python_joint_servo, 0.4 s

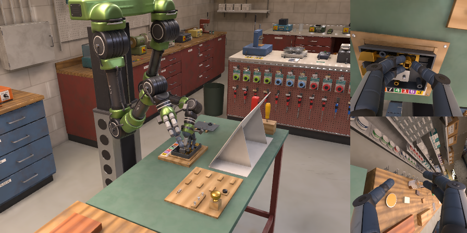R joints 15 -1 142 0 -108 41, 500 -396 1259, 69 -62 -38, 0 -52 85, 60, tips 0 -39 145, 12 38 146, -12 38 146. L joints -10 -29 118 38 -82 98, 271 120 922, 1 2 -100, 2 -100 -2, 11, tips 0 14 145, 12 -15 146, -12 -13 146. Torso joints 796. Base. Camera 1015 -1283 1760, -47 80 -38, 87 50 -3
right.servo_j([0.269, -0.021, 2.482, 0.007, -1.880, 0.714])
right.gripper.move(0.060)
right.move_thumb(0.000, -0.039, 0.145)
right.move_index(0.012, 0.038, 0.146)
right.move_middle(-0.012, 0.038, 0.146)
left.servo_j([-0.183, -0.511, 2.060, 0.668, -1.423, 1.708])
left.gripper.move(0.011)
left.move_thumb(0.000, 0.014, 0.145)
left.move_index(0.012, -0.015, 0.146)
left.move_middle(-0.012, -0.013, 0.146)
torso.move(0.796)
base.move(0.000, 0.000, 0.000)

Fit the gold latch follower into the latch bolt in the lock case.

right.gripper.move(0.061)
right.move_thumb(0.000, -0.040, 0.145)
right.move_middle(-0.012, 0.039, 0.147)
left.servo_j([-0.186, -0.507, 2.034, 0.671, -1.404, 1.696])
left.gripper.move(0.000)
left.move_thumb(0.000, 0.010, 0.144)
left.move_index(0.012, -0.011, 0.145)
left.move_middle(-0.012, -0.010, 0.145)
